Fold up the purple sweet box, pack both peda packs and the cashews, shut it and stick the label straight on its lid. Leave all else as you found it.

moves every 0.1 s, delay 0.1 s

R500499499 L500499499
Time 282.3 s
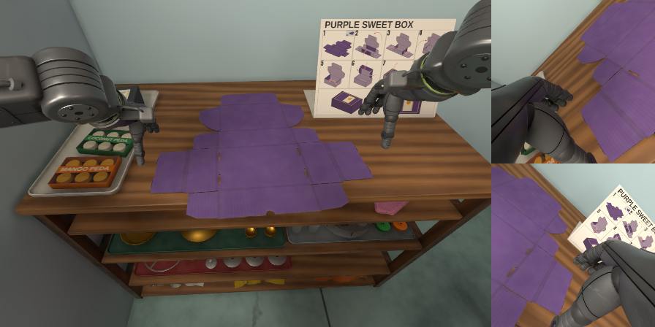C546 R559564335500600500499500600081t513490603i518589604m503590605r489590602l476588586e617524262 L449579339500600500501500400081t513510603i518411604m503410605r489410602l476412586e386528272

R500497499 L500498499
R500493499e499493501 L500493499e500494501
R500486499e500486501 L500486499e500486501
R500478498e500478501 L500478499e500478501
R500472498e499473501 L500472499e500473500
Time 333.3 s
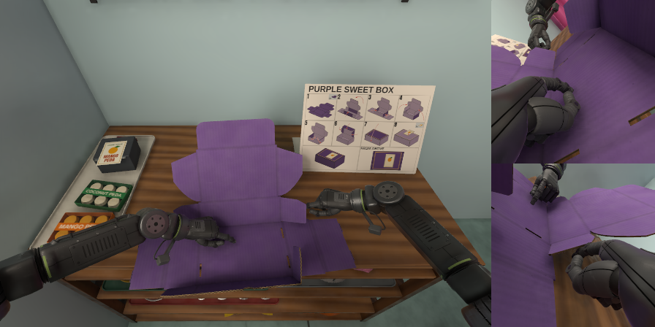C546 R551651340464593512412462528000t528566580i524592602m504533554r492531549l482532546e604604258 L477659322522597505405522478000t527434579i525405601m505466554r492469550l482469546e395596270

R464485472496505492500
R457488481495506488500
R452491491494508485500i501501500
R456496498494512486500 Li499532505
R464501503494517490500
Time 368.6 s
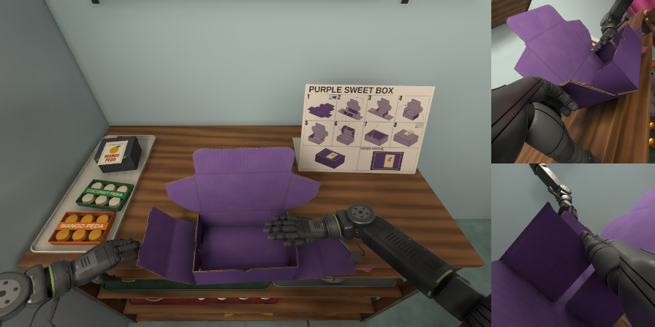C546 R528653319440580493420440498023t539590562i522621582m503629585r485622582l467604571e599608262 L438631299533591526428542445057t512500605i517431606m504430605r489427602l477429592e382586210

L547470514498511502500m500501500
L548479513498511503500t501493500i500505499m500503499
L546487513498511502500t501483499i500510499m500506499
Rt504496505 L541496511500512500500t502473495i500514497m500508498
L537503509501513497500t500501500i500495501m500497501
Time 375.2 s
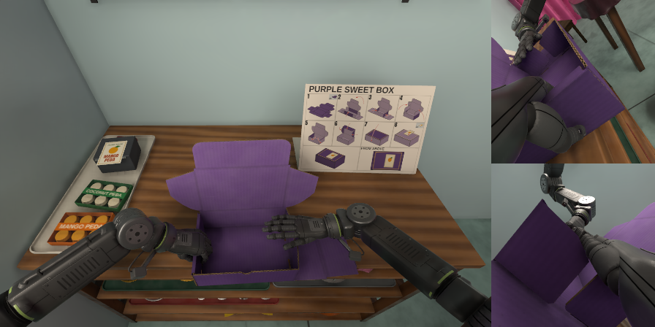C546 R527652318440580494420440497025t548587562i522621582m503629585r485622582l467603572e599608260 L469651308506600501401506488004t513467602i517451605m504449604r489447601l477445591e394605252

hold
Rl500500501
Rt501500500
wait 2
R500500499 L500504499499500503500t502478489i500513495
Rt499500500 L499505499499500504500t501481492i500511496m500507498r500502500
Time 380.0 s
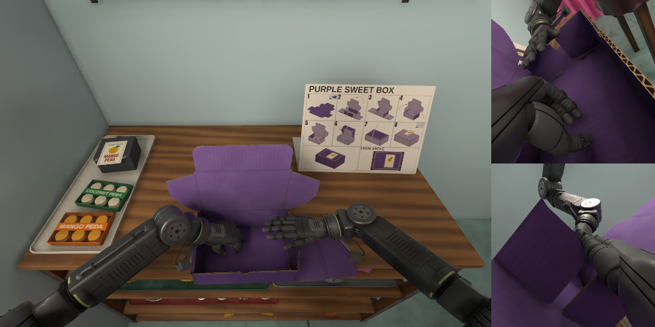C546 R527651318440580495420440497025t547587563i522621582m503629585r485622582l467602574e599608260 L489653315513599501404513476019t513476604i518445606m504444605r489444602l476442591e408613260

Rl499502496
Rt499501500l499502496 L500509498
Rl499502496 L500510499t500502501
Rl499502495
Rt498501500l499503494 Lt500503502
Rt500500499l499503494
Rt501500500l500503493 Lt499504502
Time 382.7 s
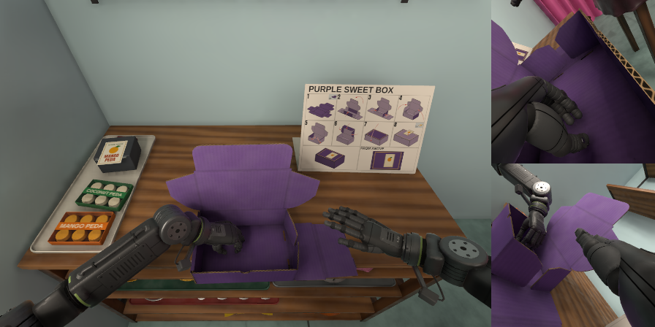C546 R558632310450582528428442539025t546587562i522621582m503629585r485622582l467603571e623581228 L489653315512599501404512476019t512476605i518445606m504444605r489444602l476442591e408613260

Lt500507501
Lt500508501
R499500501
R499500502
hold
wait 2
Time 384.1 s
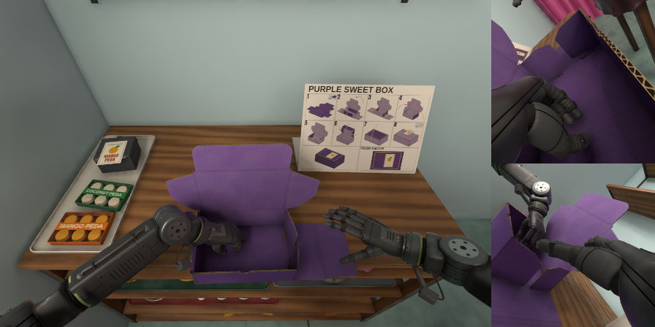C546 R558632311450582528428442539081t563521595i518613588m503616591r488616585l470604571e623582228 L489653315512599501404512476020t513477604i518445606m504444605r489444602l476442591e408613260

Rt463466493r501496502
Rt483484491
hold
Rt495496495
Rt498499498e494512493
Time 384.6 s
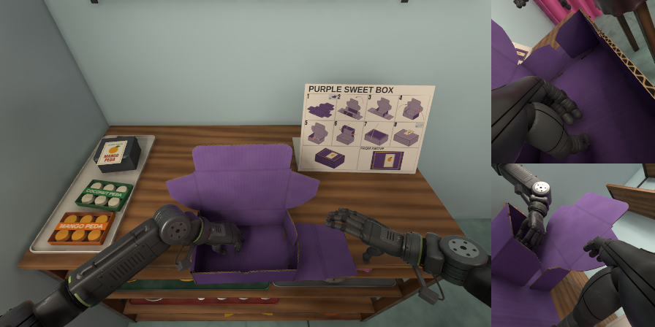C546 R558632311450582528428442539081t514469590i518610589m503611591r489611588l474605570e623582228 L489653315512599501404512476020t513477604i518445606m504444605r489444602l476442591e408613260

Re487525487
Re480535482
Re475539482
Re470542483 Lt500507502
Re466544485
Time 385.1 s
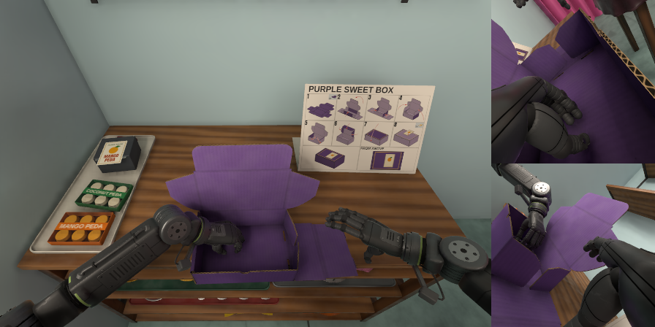C546 R558632311449582528428442539081t513469589i518610589m503611591r489611588l474605570e615595221 L489653315512599501404512476020t513477604i518445606m504444605r489444602l476442591e408613260

Re472534490
R500501501
hold
hold
hold
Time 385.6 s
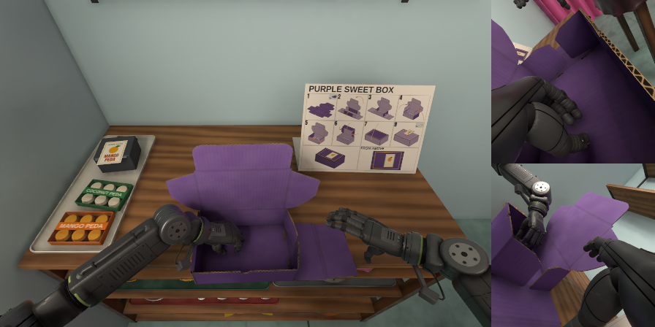C546 R558632311450582528428442539081t513469589i518610589m503611591r489611588l474605570e608604219 L489653315512599501404512476019t513477604i518445606m504444605r489444602l476442591e408613260

R501502497
R510509484499501499500
R521518468498502498500
R529524456498502497500
R531527452498503496500
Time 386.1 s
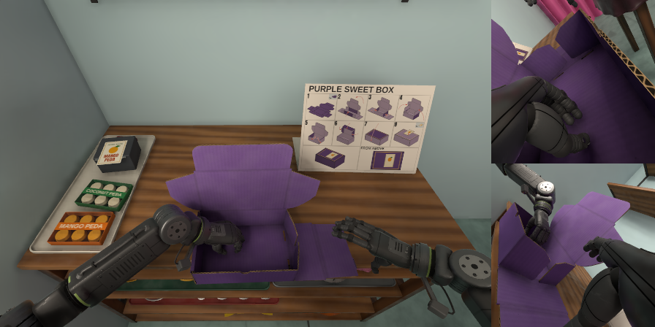C546 R566638300452583528428444541081t513469589i518610589m503611591r489611588l474605570e606602210 L489653315512599501404512476019t513477604i518445606m504444605r489444602l476442591e408613260

R525532456498508497500
R517537462498514498500 Lt501507502
R511541468499519499500
R508542470499522499500e458505463
R507542471499523499500e455505467
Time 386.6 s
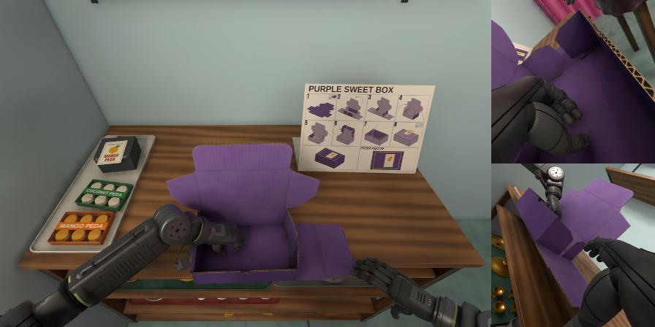C546 R573654284461584538439446558081t513469589i518610589m503611591r489611588l474605570e592603192 L489653315512599501404512476019t512476605i518445606m504444605r489444602l476442591e408613261

R506544473499522499500e455507474
R504550483500515500500e463516493
R501554497e476524512
R498540517e492524524
R496520531e504518526 Lt502509502
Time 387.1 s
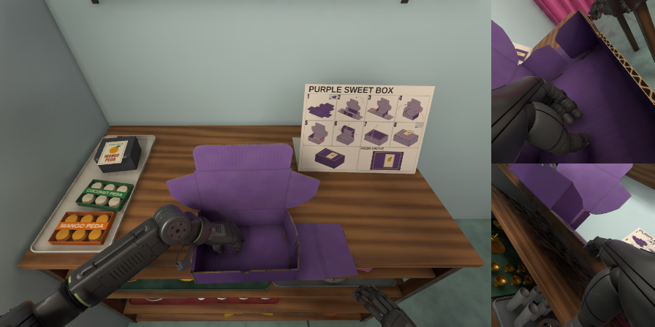C546 R574673281468584544450446567081t513469589i518610589m503611591r489611588l474605570e579610190 L489653315512599501404512476019t512476605i518445606m504444605r489444602l476442591e408613261

R497501536499500499500 Lt502509501
R497492531
R498491520
hold
hold
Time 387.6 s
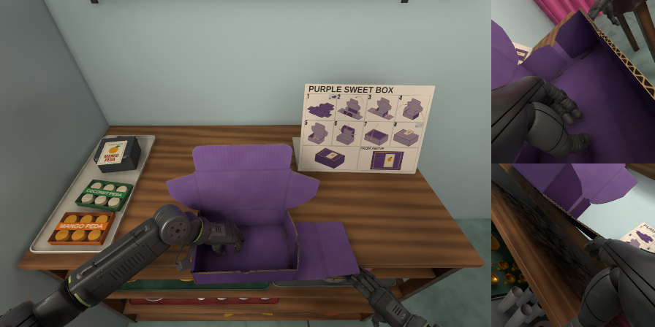C546 R573672291468584543450446568081t513469589i518610589m504611591r490610588l474605570e582613197 L489653315512599501404512476020t513477604i518445606m504444605r489444602l476442591e408613260

hold
hold
R502489505499496499500t500505505i500494505m500495505r500495504l502496505
R503477508498492498500t500510509i500489509m500489509r500489508l503492509
R503467510497490498500t500511509i500489509m500488509r499489509l502491509
R502464511497489498500t500508506i500488508m499487508r499490507l501489509 L500511499
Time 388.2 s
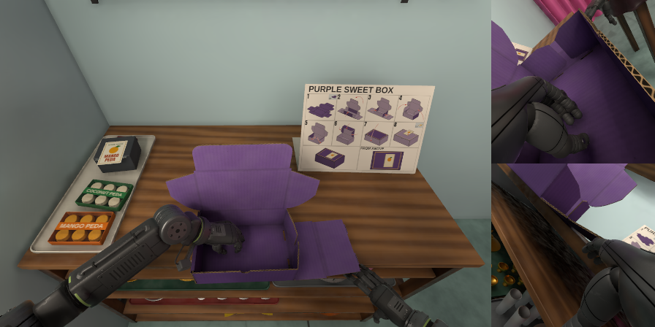C546 R574667293467585541445448565081t513475595i517603595m504604597r491601595l476600576e588610198 L489653315512599501404512476019t512477604i518445606m504444605r489444602l476442591e408614261

R499461512497489498500t500505503i500487508m499488507r498490506l500489508
R496459513497489497500t500503502i500487507m499488505r499488504l500490507e535479511 Lt503508502
R491455513497489497500t500505502i500488504m500489502r500488502l501490507
R485452513497489497500t500506504i500488502m500489501r500489500
R478451514498489498500t500508504i500489500m500488500r500488500
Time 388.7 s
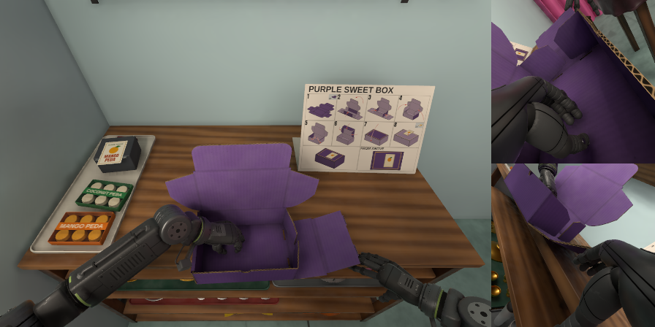C546 R573650297465588531433453558081t513484600i517584606m503584605r490584602l476585587e602602203 L489653315512599501404512476020t512477604i518445606m504444605r489444602l476442591e408614261

R472452514498489498500t500510504m500488500r500488500l500495502 Lt503507502
R465455515498489498500t500512502i500493499m500496499r500494500l500491503
R459458514498489497500t500510501m500495500r500495500e528482536
R455463514498489497500t500511500i500495500m500497500r500497500l500492502
R453468513498490497500t500511500
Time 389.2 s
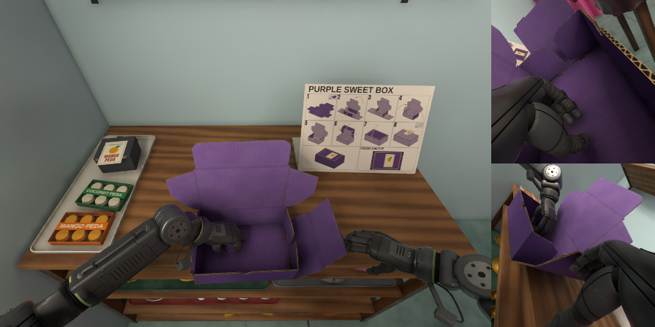C546 R559630303465591522422458547059t513499605i517571605m503571605r490571602l477574591e615594216 L489653315512599501404512476019t512477604i518445606m504444605r489444602l476442591e408614261

R453477513498490498500t500503500m500499500 L499510498
R453486512499489498500t500512500i500493499m500495499 Lt503507502
R457495509500488500500t501523497i500488498m500492498
R462502506501487503500t502527496i500487498m500492499
R468510504502486505500t500496500i501507501m500504501
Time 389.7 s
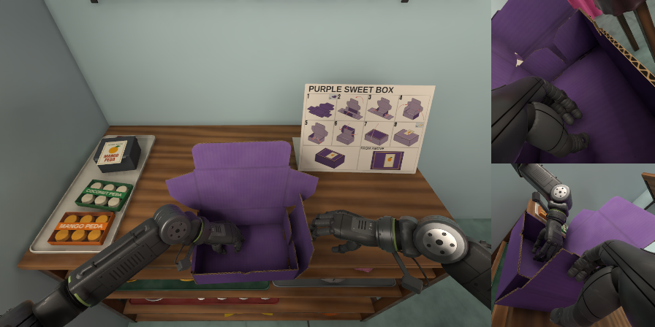C546 R539622307465593514414462534030t513519604i517560604m503563604r490569602l477571592e616595235 L489653315512599501404512476019t513476604i518445606m504444605r489444602l476442591e408613260

R472515503502485506500m500508502
R479519504502485506500m500509501 Lt503508502
R484522504502486507500i500506500m500504500
R488525507501487508500m501500500
R489526508501489508500i500503500m500498500 Lt503508502
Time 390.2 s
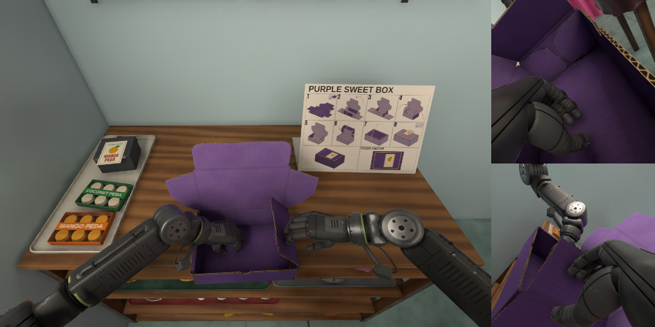C546 R529629308454588508413453514047t513510605i518569605m503570605r490569602l477571592e607606242 L489653315512599501404512476019t513476604i518445606m504444605r489444602l476442591e408613260

R490523507500492500500
R492519504500496490500i499500500 Lt503509502
R493517502499499483500i499499500
R494517501498501480500i500498500
R495520501499501480500
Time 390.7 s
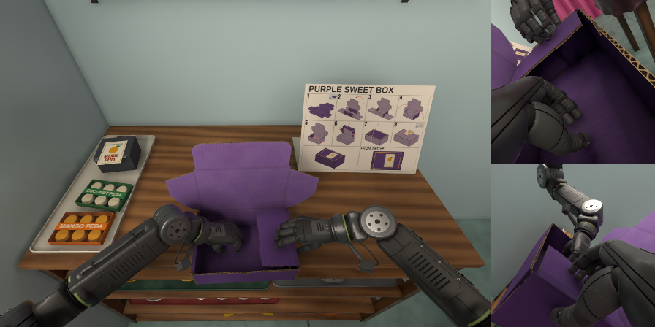C546 R526638310460592503409460506047t513510605i517570605m503569605r490569602l477571592e603609248 L489653315512599501404512476019t513476605i518445606m504444605r489444602l476442591e408613260

R496521501499501481500
R496519501499499482500 Lt502510501
R497516501499498483500
R497513501499498483500
R497512501499498484500m500498500 L500510498
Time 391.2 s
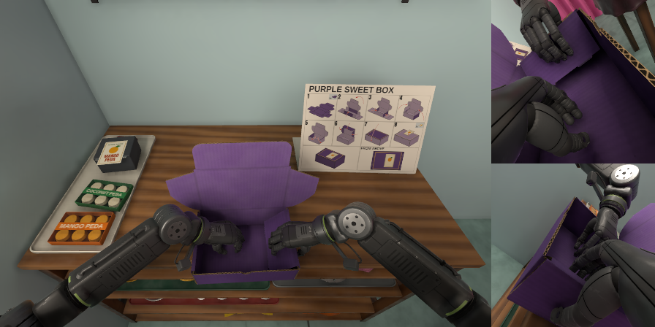C546 R525647310486599501401486506047t513510605i518569605m503570605r490569602l477571592e601609255 L489653315512599501404512476019t513476604i518445606m504444605r489444602l476442591e408613260

R497512501499499484500e492498519 Lt502510502
R498511500499499484500e495495520
R499507500500500488500e498494516
hold
R499504500500500498500t500502500
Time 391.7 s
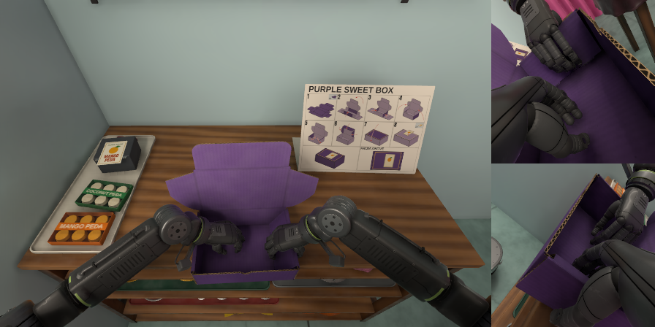C546 R525650311508600501400508504048t513508604i518569605m503569605r490569602l477571592e598607262 L489653315512599501404512476020t513477604i518445606m504444605r489444602l476442591e408613260

Rt500503500
hold
Rt500501500i500497500r500497500l500499500
R500504502500499500500i500495500m501500500r500495500l500497500 Lt502508502
R503505503500498499500e503496504
R504506503t500508500i500498500m500498500r500499500l500495499e505493506
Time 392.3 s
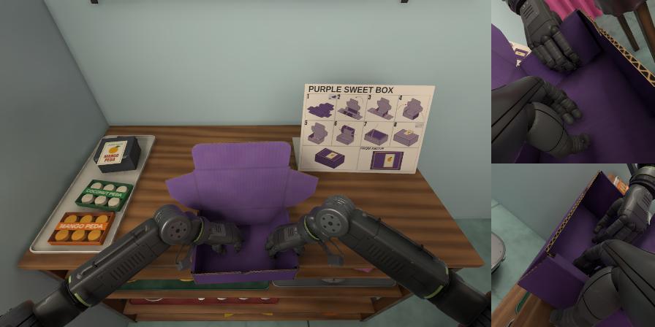C546 R525651311508600501400508503048t513508604i518567605m504569605r490567602l477568592e599607263 L489653315512599501404512476020t513477604i518445606m504444605r489444602l476442591e408613260

R505506503499499498500t500511500i500498500e505492506
R505504502499500498500t500509500r500499500 Lt503509502
R504503501500500500500t499504500i499497500r500498500
R503501501500500505500
R503499501500500511500t499504499i499493499m500495499l500497500
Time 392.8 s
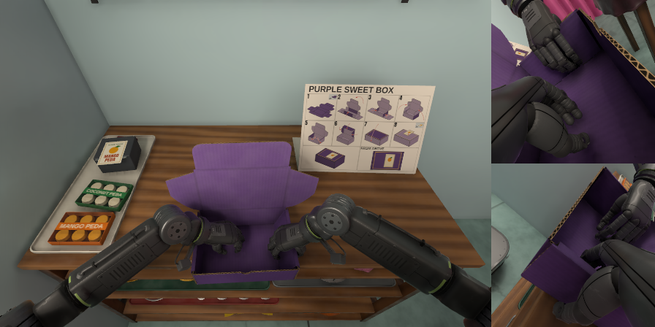C546 R527652311510600501400510502038t513516604i518566605m503567605r490567602l477564591e601604263 L489653315512599501404512476019t513476604i518445606m504444605r489444602l476442591e408613260

R504497500500500515500i500493499
R504496500500500517500t501505499i500494499l500496500 Lt502510502
R505496500501500518500t501505499i500494499m500496500
R504497500501501516500t501506499i500494499m500496500r500499500l500499500
R503498500t501506499i500493499m500496500r500498500
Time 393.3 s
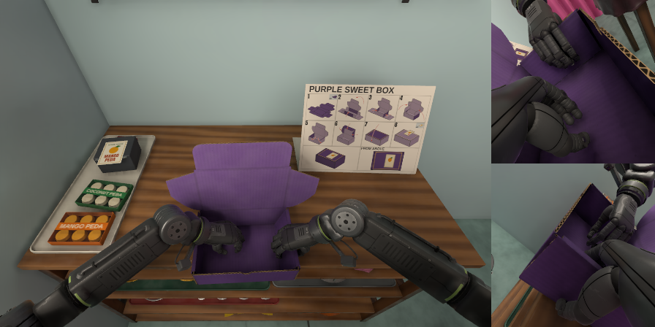C546 R528651311488599501401488502028t513522603i518562605m503564605r490565602l477562591e605604257 L489653315512599501404512476019t513476604i518445606m504444605r489444602l476442591e408613260

Rt500506499i500493499m500495499l500499500
Rt500507499i500492499m500495499r500498500 Lt501510502
Rt500508498i500491499m500494499r500498500l500498500
R500500500500500500500t501509498r500498500
Rt501511497i499490498m500494499r500497499
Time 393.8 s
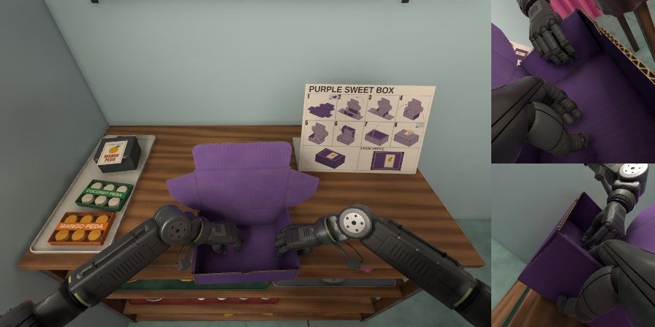C546 R528650311482598501402482502023t513525603i518560605m503561605r490563602l476561591e605604256 L489653315512599501404512476019t513476604i518445606m504444605r489444602l476442591e408613260

Rt501513496i499489497m500493498l501498500
Rt502515495i499488497 Lt501511502
Rt502516495m500493498
R501500500t502517494i500488497l500498500
R502500500500500502500
R503500500t502519493i500486496m501492498r500498500
R502501500499501499500t502520493i500485496m501491498 Lt500511502
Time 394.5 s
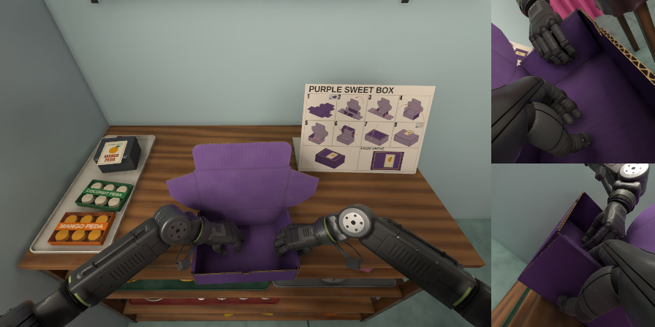C546 R528650311481598501402481502022t513525603i518559605m503560605r490561602l477560592e605604256 L489653315512599501404512476019t513476604i518445606m504444605r489444602l476442591e408613260

R502502500499501493500t503521492
R502503500500501489500t503522491i499484495m500490497r500497500
R502503500500501488500
Rt503523490i499482495m500489497l500497500
R503504500499500495500t503525490r500496499
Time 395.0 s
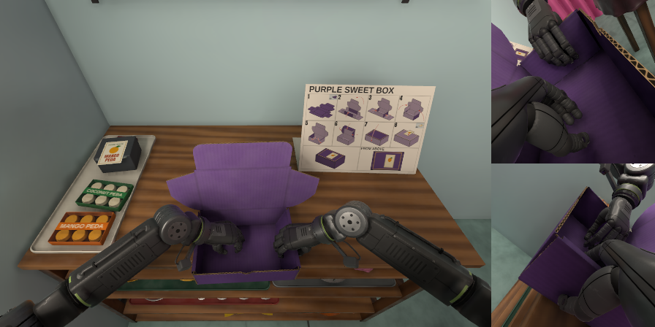C546 R528650311492600501400492502021t513526603i517559605m503560605r489561602l477560591e605603259 L490653315513599501404513476018t513475604i518445606m504444605r489444602l476442591e409614260

Rt504526489i500482495
hold
Lt500513502
R503505500500501498500
R502505500499501494500
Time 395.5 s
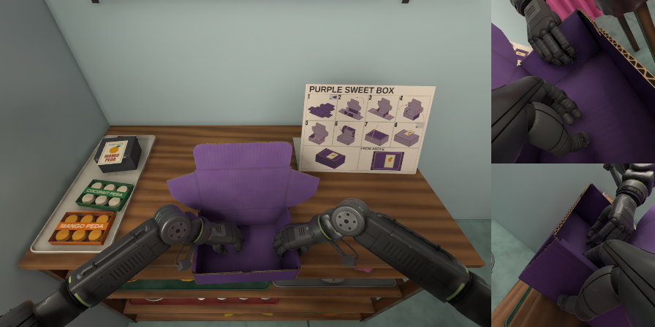C546 R528650311494600501400494502021t513526604i518559605m503560605r489561602l477559592e605603260 L490653315513599501404513476018t513475604i518445606m504444605r489444602l476442591e409614260

R500506500499501490500
R499507500499501487500 Lt501514502
R499508500499500489500t504527487r500498500l499498500
R502507499499500497500
R504505499499500506500
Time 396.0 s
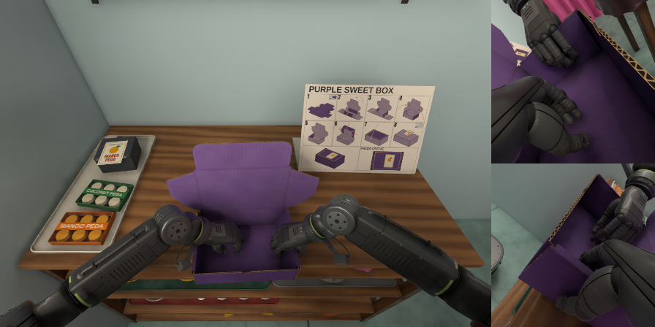C546 R527650312505600501400505502021t513524604i518557605m503559605r489560602l476557592e602604263 L489653315513599501404513476019t512476604i518445606m504444605r489444602l476442591e409614261

R505503499499500513500i499485496m500491498l501498500
R505502499500500516500
R505501499500500516500
R504500499500501514500i499483495r501497500
R502501499500501505500
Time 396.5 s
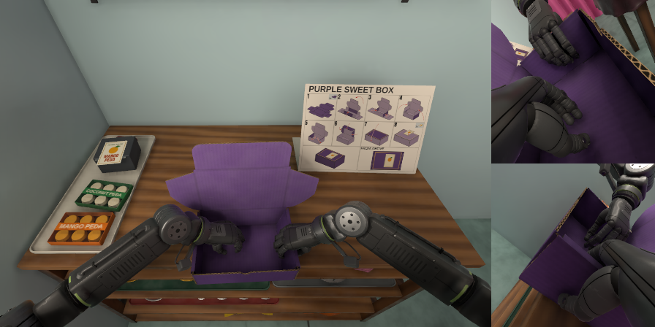C546 R528650311484599500401484502016t513528603i518556605m503557605r489559602l477558592e605603257 L489653315512599501404512476020t513477604i518445606m504444605r489444602l476442591e408613260

R501502500500501497500t503526488i499483495m501490497l500496499
R499502500500500490500r500497500 Lt500512501
R500503500500500488500
hold
hold
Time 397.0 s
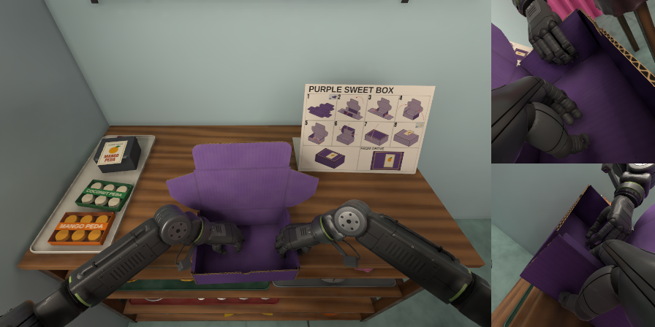C546 R529651311493600500400493502013t513529603i518554605m504556605r490557602l476556591e605603260 L489653315512599501404512476019t513477604i518445606m504444605r489444602l476442591e408614260

R501503500 Lt501512502
L500510498
hold
R501503500500501498500
R499504500500501494500
R498505500499501490500
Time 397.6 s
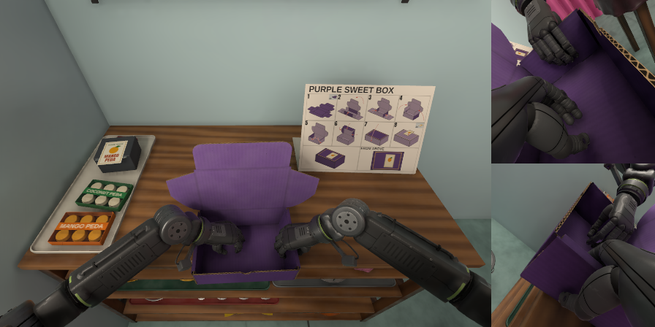C546 R528651311496600501400496502013t513529603i518554605m504556605r490557602l477556591e604603260 L489653315512599501404512476019t513477604i518445606m504444605r489444602l476442591e408614260

R496506500499500488500 Lt501511503
R497506500499500490500
R499505499500500498500t504527487r500498500l501498500 L499511498
R501503499500500507500
R502502499500500514500t504528486m500494499r500498500l500500501 L499511499
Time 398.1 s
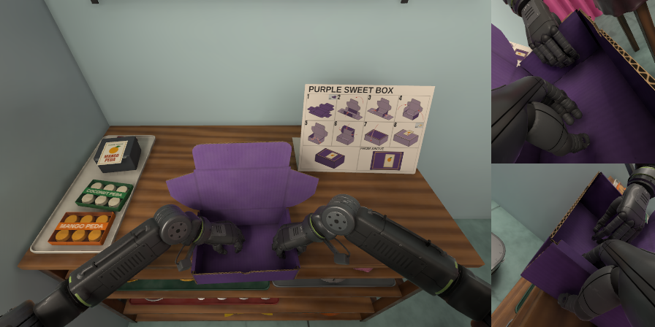C546 R528651311503600501400503502013t513528603i518552604m504554604r490556602l477554591e603603262 L489653315512599501404512476019t512476605i518445606m504444605r489444602l476442591e408613260

R502501500500500517500
R502500500500500517500 Lt501511501
R501499500500500515500t504526487r500497499l500497499
R500500499500500506500 L498510498
R499501500500500497500r500496499 Lt501509501
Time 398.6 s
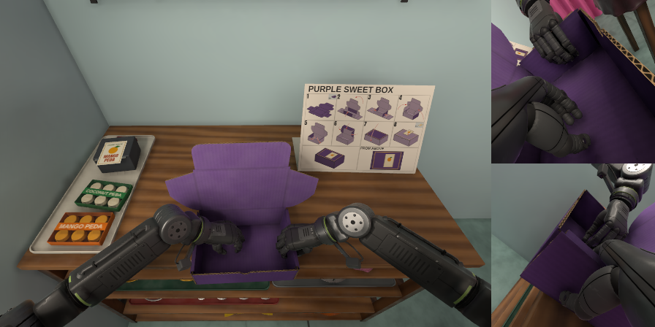C546 R528651311483599500401483502009t513530602i518550604m504552604r490554602l477555591e605603257 L489653315512599501404512476020t513477604i518445606m504444605r489444602l476442591e408613260

R499502500500501491500i499489496
R499502500500501490500l501498500
R499502500500501493500t504524488 L499510498
Rt504525488i500486495m500494498r500497499
Rl500498500
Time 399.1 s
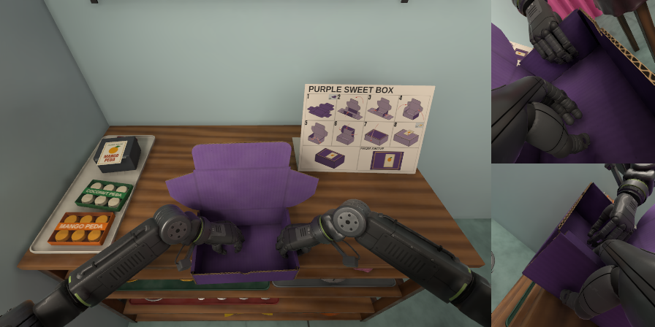C546 R529651311494600501400494502004t514533602i517549604m504551604r490552602l477553591e605603260 L489653315512599501404512476020t513477604i518445606m504444605r489444602l476442591e408613260

Lt500509502
R498501500m500493498l500498500
Rm500493497
R498501500499501499500t503521490i499489496m500494498
R498502500499501497500t502518492i499491497m500495498
R497504500500500496500t502515494i499493497m500496498r500499500
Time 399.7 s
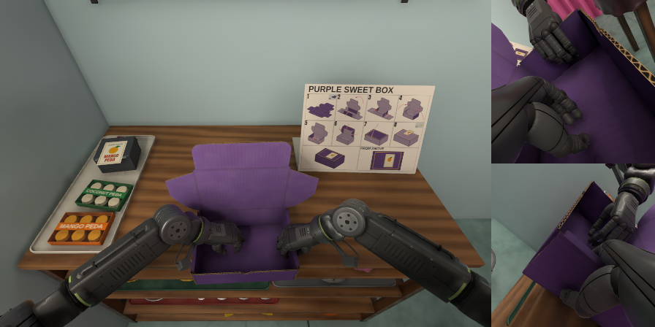C546 R529651311495600500400495502004t514533602i517549605m504550604r490552601l477553592e604603260 L489653315512599501404512476020t513477604i518445606m504444605r489444602l476442591e408613260

R498506500500500496500t502513495i500494498m500497499l499498500 Lt500508502
R498509500500500497500t502512496i500495498
R498512500t502512496i500496499
R498513500t502511496m500498499l500498500 Lt501509501
R499513500i500497499
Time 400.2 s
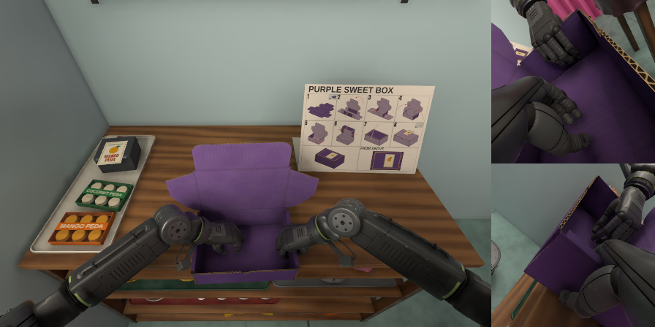C546 R529653312500600501400500502005t513531603i517548604m504549604r490551602l476551592e603603261 L489653315512599501404512476019t512476605i518445606m504444605r489444602l476442591e408613261

R499514500t501511496i500495498
hold
L499511499
Rl501499500
hold
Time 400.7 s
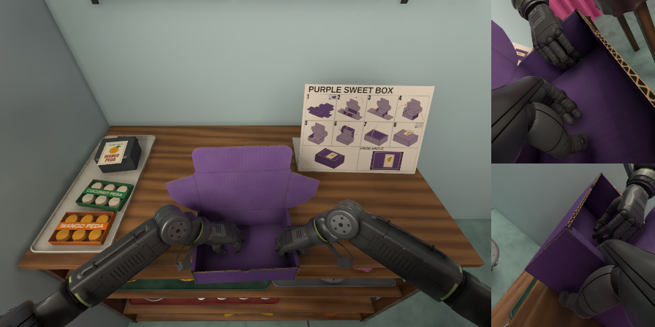C546 R529654312500600503400500502006t513530603i518547604m504549604r490551601l476550592e603604261 L489654316512599501404512476019t512476604i518445606m504444605r489444602l476442591e408614261

Lt502509502
Rl501499500
hold
R500510500497500500500t501516494i500494498m500498499r500499500l501498500 L500507499t503514502i500495500m500496500r500495500l500496501
R500507500497499501500t502522491i499491497m500496499r500498500 L500495500500499497500t503522502i500490500m500490500r500490500l501492500
R500504500497497501500 L500481500501497496500t504530500i500485500m500487500r500486500l500485500
R500500500497496501500l502497499 L499469501502496495500t504536497i500482500m500485500r500484501l500484499
R499498500497495501500t502520492m500497499r500498499 L499459501502496495500t500520497i500482500m500483500r500485500l500484497
R499497500497494502500t501517493i500492497 L498450500502495494500t498509499i499485500m500480500r500481500l500486495
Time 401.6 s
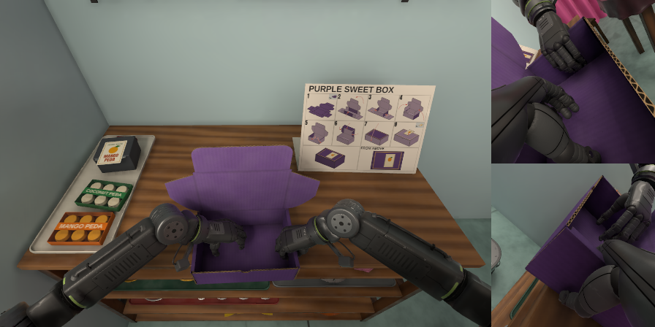C546 R529653311499600501400499498005t514531603i517548605m504549604r490550602l476549592e603603261 L489646315516599503405516474067t516507604i518427606m504429606r489428603l476425591e405612259

R500496500497492502500t501514495i500493497m500497499r500499500l501499500 L494447498503493493500t497505498i500483496m500481498r500483498l500486493
R500495499497491502500t500510496i501494498m500498499 L481457496503488493500t498508495i500483493m500482494r500480494l500485490
R499495500498492502500t500508497i501495498m500499499l499500500 L468473494503484494500t501512493i500487493m500485492r500483492
R496497506t499507498l500499500 L456487494503480495500t501509494i500489493m500489493
R494499513t499506498 L451494494503478496500t499505497l500496497
